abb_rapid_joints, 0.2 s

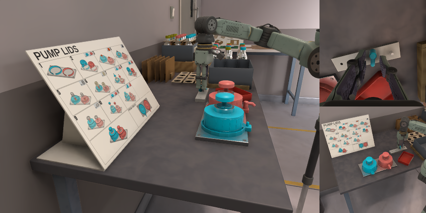R joints 80 99 -77 111 103 -99 63, 637 -180 50, 0 0 -100, -51 -86 0, 30. Torso joints 571. Base. Camera 793 805 315, 4 -94 -35, -100 -3 -2
MoveAbsJ [80.2,98.7,-76.8,111.1,102.9,-98.9,63.3], vmax, fine, tool0;
g_MoveTo 29.5;
Set_torso [571.4];
Set_base [0.0,0.0,0.0];

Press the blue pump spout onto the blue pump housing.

MoveAbsJ [80.3,98.2,-77.3,111.4,102.3,-98.5,63.4], vmax, fine, tool0;
Set_base [-0.1,0.0,0.0];
